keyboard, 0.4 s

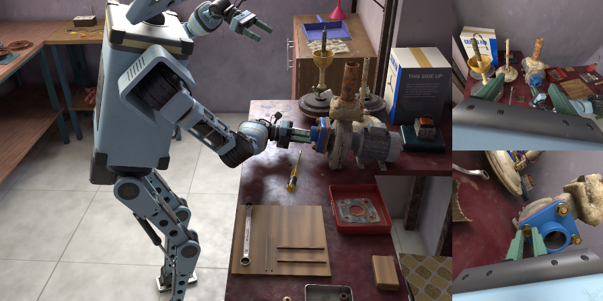R 269 946 1496, 98 15 -15, 11 -96 -25, 18. L 110 593 1706, 79 39 -48, -52 0 -85, 90. Base. Camera 1773, -3 55 83, 100 6 0

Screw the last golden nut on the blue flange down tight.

R> d1 f1 w1 i40 e6 l5 x5
